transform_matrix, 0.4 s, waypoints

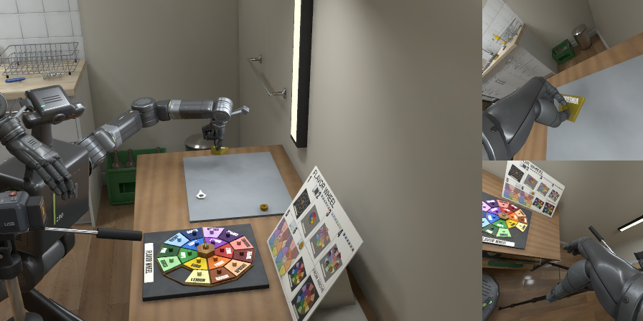R 265 -273 394, -1 0 -100, 100 0 -1, 96, tips 15 -12 123, 21 106 124, 4 106 125, -13 107 122, -28 104 102. L 364 668 107, 0 0 -100, 66 -75 0, 2, tips 15 -33 124, 16 -56 125, 7 -45 62, -10 -43 56, -22 -42 51. Base. Camera 1021 -1233 997, -25 87 -43, 96 28 -1
right matrix: -0.002 1.000 -0.008 0.265 1.000 0.002 0.005 -0.273 0.005 -0.008 -1.000 0.394; gripper: 0.096; thumb: 0.015 -0.012 0.123; index: 0.021 0.106 0.124; middle: 0.004 0.106 0.125; ring: -0.013 0.107 0.122; little: -0.028 0.104 0.102
left matrix: 0.755 0.656 -0.001 0.364 0.656 -0.755 0.004 0.668 0.002 -0.004 -1.000 0.107; gripper: 0.002; thumb: 0.015 -0.033 0.124; index: 0.016 -0.056 0.125; middle: 0.007 -0.045 0.062; ring: -0.010 -0.043 0.056; little: -0.022 -0.042 0.051
base: 0.000 0.000 0.000

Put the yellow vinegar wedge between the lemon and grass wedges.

right matrix: -0.001 1.000 -0.002 0.265 1.000 0.001 0.001 -0.272 0.001 -0.002 -1.000 0.394
left matrix: 0.987 0.162 -0.002 0.384 0.162 -0.987 0.000 0.556 -0.002 -0.001 -1.000 0.108; gripper: 0.000; thumb: 0.016 -0.043 0.120; index: 0.018 -0.046 0.121; ring: -0.010 -0.043 0.055
